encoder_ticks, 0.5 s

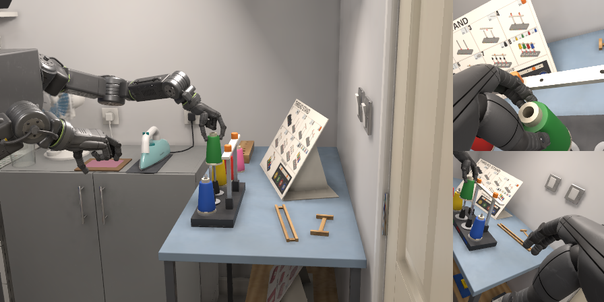R joints 0 63 4 134 86 -54 9, 410 -189 1141, 6 47 -88, 79 52 32, 57, tips 13 5 105, 20 74 105, 6 74 106, -8 34 56, -18 33 50. L joints 47 62 -45 103 46 -70 69, 577 338 1074, 12 -23 -97, -87 -49 0, 33, tips 13 -15 105, 20 -61 106, 5 -61 105, -9 -35 47, -18 -35 43. Torso joints 840. Base. Camera 845 -1246 1449, -14 96 -25, 99 13 -3
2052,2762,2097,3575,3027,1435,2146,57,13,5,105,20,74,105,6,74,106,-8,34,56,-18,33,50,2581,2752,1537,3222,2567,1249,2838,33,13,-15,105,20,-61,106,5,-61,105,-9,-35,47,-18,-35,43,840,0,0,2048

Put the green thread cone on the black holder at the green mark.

2052,2762,2097,3575,3027,1435,2147,57,13,4,105,20,74,105,6,74,106,-8,34,56,-18,33,49,2529,2738,1521,3195,2521,1312,2854,19,14,-28,102,19,-56,105,5,-56,104,-9,-35,48,-18,-35,43,840,0,0,2048
